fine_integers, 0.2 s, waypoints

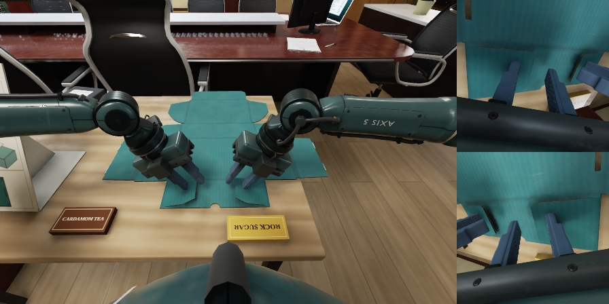R 394 -24 33, -1 46 -89, 1 -89 -46, 35. L 392 85 32, 1 -46 -89, 1 -89 46, 35. Base. Head 0 44. Camera 111 0 397, 72 0 -69, 0 -100 0
39382,-2411,3259,-26634,-179,102,3458,39229,8461,3247,26627,192,86,3489,0,0,0,-15,7674

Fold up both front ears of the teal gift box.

39380,-2751,3940,-26753,-175,123,3462,39234,8799,3868,26748,205,7,3493,-4,5,0,3,7675
